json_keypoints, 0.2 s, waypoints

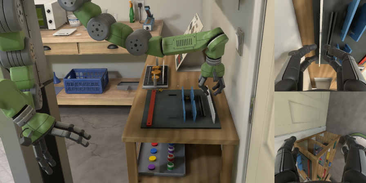R 335 -312 129, 56 22 -80, -73 -32 -60, 126, tips 18 -74 147, 18 74 147, -18 74 147, -18 -74 147. L 637 310 90, -8 25 -97, -95 -30 0, 17, tips 18 17 146, 18 -17 146, -18 -16 146, -18 17 146. Base. Camera 826 -863 640, -38 82 -42, 92 39 -6
{"right": {"points": [267.6, -338.5, 224.5, 388.3, -289.0, 172.5, 281.4, -336.0, 84.8], "thumb": [18.4, -73.8, 146.7], "index": [18.4, 73.7, 146.7], "middle": [-18.4, 73.7, 146.7], "ring": [-18.4, -73.6, 146.7]}, "left": {"points": [646.8, 280.7, 205.9, 619.6, 304.9, 90.0, 655.3, 316.0, 90.0], "thumb": [18.4, 16.5, 146.1], "index": [18.4, -16.9, 146.3], "middle": [-18.4, -16.4, 146.2], "ring": [-18.4, 16.7, 146.4]}, "base": [0.0, 0.0, 0.000]}

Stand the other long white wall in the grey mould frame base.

{"right": {"points": [267.4, -338.6, 224.5, 388.2, -289.1, 172.5, 281.3, -336.2, 84.7], "index": [18.4, 73.6, 146.7]}, "left": {"points": [648.3, 277.3, 196.0, 621.0, 301.4, 80.1, 656.9, 312.6, 80.1], "thumb": [18.3, 15.9, 146.1], "index": [18.4, -17.0, 146.3], "middle": [-18.4, -17.3, 146.2], "ring": [-18.4, 17.2, 146.4]}, "base": [0.1, -0.1, 0.000]}
